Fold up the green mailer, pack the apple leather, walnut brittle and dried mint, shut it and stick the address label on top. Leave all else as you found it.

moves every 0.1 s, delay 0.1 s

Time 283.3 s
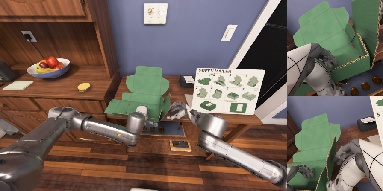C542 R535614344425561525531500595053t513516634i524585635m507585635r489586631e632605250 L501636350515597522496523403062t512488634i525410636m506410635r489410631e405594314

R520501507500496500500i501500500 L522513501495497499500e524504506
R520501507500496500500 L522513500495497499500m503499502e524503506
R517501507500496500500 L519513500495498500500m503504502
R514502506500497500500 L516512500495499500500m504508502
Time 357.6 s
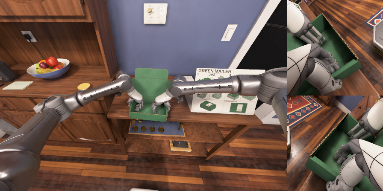C542 R528632361519598499402519508062t513515634i524596635m506589635r489589631e608544308 L480630367473596504405473513025t515469633i525429634m507427634r489431631e399582317

Rt499497500m500502500 Lt502480494i499509498
Rt499497500i501498501 L498509501500499500500t502479494i499510498m499505500r500503499
L496508502499499496500t502478493m499505499
Rt499498500 L493507502498500491500t502477492i498511497
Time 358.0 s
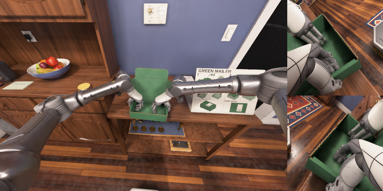C542 R528632361519598499402519508068t512510634i524595634m506592635r489589631e608544308 L480630367474597504404474513024t515469633i525430634m507428634r489431631e399582317

L492507502498500488500t502476492i498511497m500505499
Ri501499501 L492506502498500488500t502477492i498512496m500506498
Rm500501500 L492505502499499488500t501478493i498514496m500507498r500504499
L493505502499499488500t501479493i498516495m500508497r500506498
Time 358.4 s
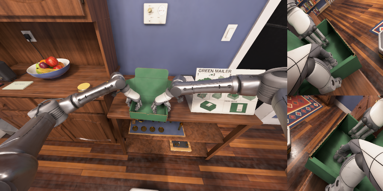C542 R528632361519598499402519508070t512507634i524595634m506592635r489589631e608544308 L479630367490599501401490513020t516465632i525429635m507428635r489430631e394585313

L493504501498499488500t501478492i498519494m500510497
L495503501498500489500t501479492i498520493m499510496r500507498
L496502501499500489500t500480492i498519493m499510497
L498500500499499491500t500480492i498518493r500505499
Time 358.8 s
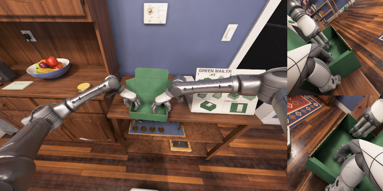C542 R528632360519598499402519508070t511507634i524595634m506592635r489589631e608544308 L477631367506600499401507513009t517458631i525433634m507432634r489432630e390589308

L499500499499499495500t500480491i498516494r500501500
Rm500501501 Lt500478491i498517494m500506499r500502500
L501500499500500499500t500477490i498518493m500507498r500503499
Lt500476489i498520492m500509497r500504499
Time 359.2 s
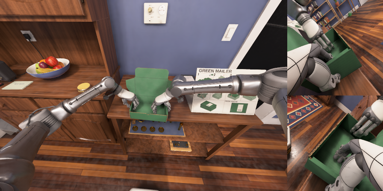C542 R528632360519598499402519508070t511507634i525594634m506592635r489589631e608544307 L477631367515599498402515513004t518456631i524436634m506435633r489435630e388591305

L501501500t500474488i497521491m500510496
Lt500473487i497521491m500510496
Lt500473487i497521490r500504499
L501502500500500501500t499477490i499517493m500508496
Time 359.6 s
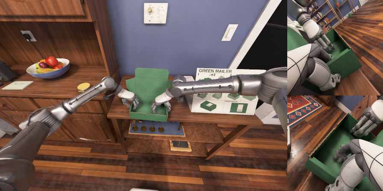C542 R528632360519598499402519508070t511507634i524594634m506592635r489589631e608544307 L477630367516599498402516513003t518456631i523437634m506436634r489435630e388591305

L501503499500500503500t497484494i499513495m499507497r500503499
L502504499501499505500t496488496i502511496m499505498
L502505499501499506500t495492497i500508497m500504498r500502499
R504513496 L502507499501500506500t495493498i499506498m500503499r500501500
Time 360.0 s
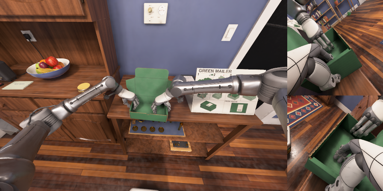C542 R528632360519598499402520508070t511507634i524594634m506592635r489589631e608544307 L477630367512599498402512513004t517457632i525437634m506437634r489436630e389590306

R502504498 L502508499500500505500t495494499i499507498
R500491499e483497510 L502508499500500505500t495494498i499506498m500502499
R500471497e487487507 L502506499501500506500t496494498m500502500
R501454495501501497500t500501500r500506500e493479502 L502504498501500505500t496493498i500505499e517495513
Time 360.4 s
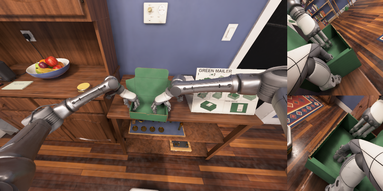C542 R528631360522598498403522507071t511507634i525594635m506593635r489589631e607542307 L477632367505600499401505513005t517460633i524438634m506437633r489437631e390589307

R501455493502504501500e499484499 L501503496501500503500t496493498i500504499m500501500e515497511
R500464495503509504500 Lt496492498e515500509
R497476496503513506500r500501500 Lt496492497m500502499
R494484496503515507500t500503500i500497500m500497500r500497500 Lt496492497
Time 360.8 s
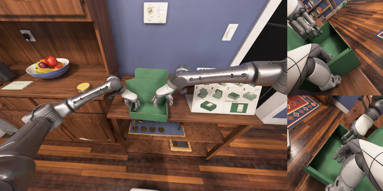C542 R528613358520598499403520514070t512508634i525594635m506593636r488594631e611531303 L478633367500600500401500513006t517460633i525439634m506438634r489437630e390587308

R490489495504516508500t501507500i500494500m500494500r500494500 Lt496492497
R488492494505516509500t502509500i500491500m500491500r500491500 Lt496493498
R486496493505516509500t502511500i500489500m500490500r500490500 Lt496493498
R485499494504516509500t502511500i500489500m500489499r500489500 Lt496493498i500503499
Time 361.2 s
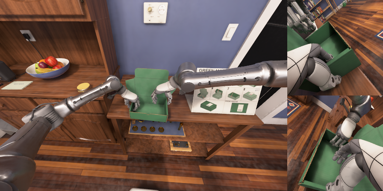C542 R525608357511599501406510533061t512512634i525590635m506589636r488590632e616529299 L478633367500600500401500513006t517460633i525439634m506438634r489437630e390587308

R483500493504516510500t502510500i500489500m500489499r500489500 Lt496492497
R483501493505516510500t501508500i500495500m500495500r500495500 Lt496492497
R483502492505516509500t500502500i500496500m500496500r500495500 Lt496492498
R482503492504516509500t500502500r500498500 Lt496493498
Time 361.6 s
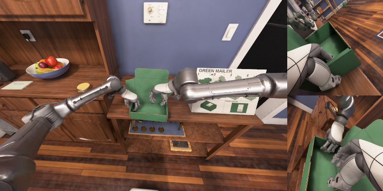C542 R518606356498600506416495554035t514525634i525576635m506576635r489577632e619539297 L478633367500600500401500513006t517460633i525438634m506438634r489437630e390587308

R482503492504515510500m500499500 Lt496493498
R482503492505516510500t500498500e490544506 Lt496493497
R483504492505516509500t500501500m500499500 Lt496493497
R482505492505516509500t500503500i500498500 Lt496493498
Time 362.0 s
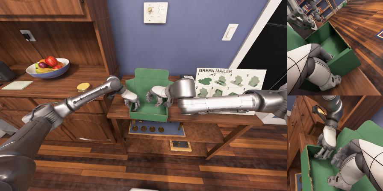C542 R510605354486598516435479573030t515527634i525574635m506574635r489574632e619555298 L478633367500600500401500513006t517460633i525438634m506438634r489437630e390587308

R482505492505516508500t501508499i499495499m500498500 Lt496493498
R482505491504516508500t500500501i499500500m500500501 Lt496493498
R482506491504516509500t500498500i500502500m500501500 Lt496492498
R482506491505516509500 Lt496492498
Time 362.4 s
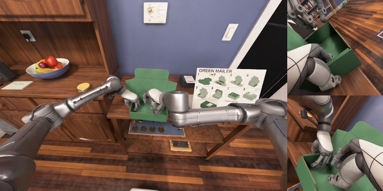C542 R503606352478594526457467584024t515531634i524570635m506572635r489574632e613572300 L478633367500600500401500513006t517460633i525438634m506438634r489437630e390587308

R482506491505516508500t500499500e470538504 Lt496493498
R482507491505516508500e468534503 Lt496492497
R482507492505516508500 Lt496492497
R482507492504516508500 Lt496492497
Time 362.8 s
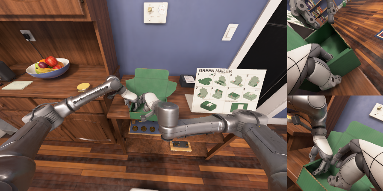C542 R496607349473589538482457588029t515528634i525573635m506574635r489574632e601588301 L478633367500600500401500513006t517460634i525438634m506438634r489437630e390587308

R482506491504517508500 Lt496493498
R479508492504515507500 Lt496493498
R471516494503509504500e463520501 Lt496493498
R467524499e469512502 Lt496492497
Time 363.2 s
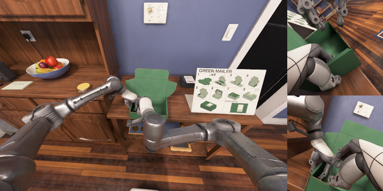C542 R488609347472583549508451587029t515528634i525574635m506574635r489574632e585602300 L478633367500600500401500513006t517460633i525438634m506438634r489437630e390587308

R477526505501501500500e484506500 Lt496492497
R490523507 Lt496493497
R498518503 Lt496493498i499504499m500503499
R501513498 Lt496493498
